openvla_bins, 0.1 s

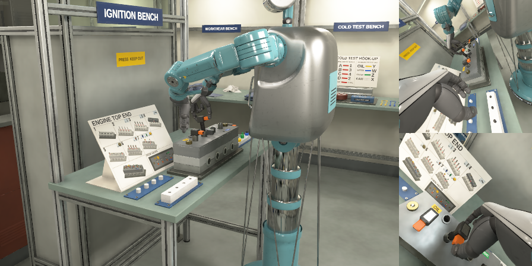R 14 -71 1677, 22 96 16, -85 11 51, 33, tips 15 13 124, 16 78 125, 6 44 63. L -55 -20 1310, 0 97 25, 3 25 -97, 32, tips 16 -23 124, 24 -70 125, 6 -70 125. Base. Camera 572, 0 -97 -25

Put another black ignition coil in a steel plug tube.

131 129 127 133 126 137 48 128 128 128 128 128 128 128 128 128 128 128 128 128 128 128 85 128 128 128 128 128 128 128 128 128 128 128 128
